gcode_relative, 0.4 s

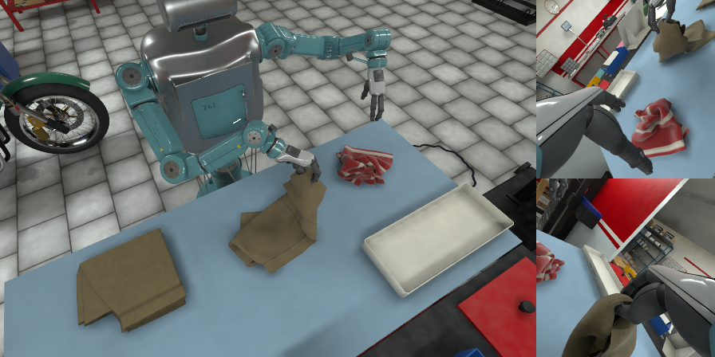R 535 128 218, 29 24 -93, 71 59 38, 4, tips 17 38 124, 23 57 125, 5 58 126. L 389 476 246, 0 0 -100, -94 34 0, 96, tips 15 12 123, 21 -106 124, 4 -106 125. Base. Camera 964 -230 956, -53 26 -81, 47 88 -2

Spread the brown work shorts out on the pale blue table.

T1 G91 G1 X-28.2 Y37.2 Z-21.9 A-2.2 B2.4 C7.1 S0.0
T2 G91 G1 X-3.7 Y18.5 Z3.2
